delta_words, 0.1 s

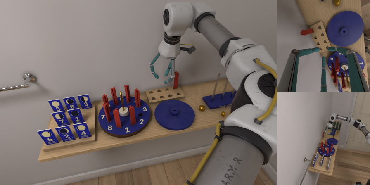R 83 436 628, -9 97 24, -64 13 -75, 35, tips 0 -24 200, 21 12 199, -20 12 199. Base. Camera 592, -4 64 77, 100 7 0

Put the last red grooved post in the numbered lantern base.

R right 51 down 4 away 56 tipaway 2 cw 6 open 1t500500500i500500500m500500500 B500500500
